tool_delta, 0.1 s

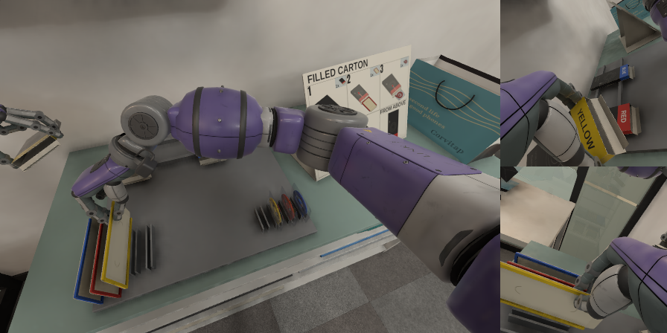R -273 366 185, -9 97 -24, -97 -14 -21, 0, tips 15 42 123, 24 52 125, 5 53 124, -10 41 57. L -471 304 316, 24 95 18, -69 30 -66, 85, tips 15 2 125, 23 -99 126, 7 -97 125, -10 -43 56. Base. Head -19 49. Camera 489, 0 76 65, 100 0 0

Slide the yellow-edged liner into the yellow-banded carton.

R508499462501501503500t502518492i498491496m500491495r500500499 L516485516494502485485t500493501i500503501m500503500r500500500 B500500500
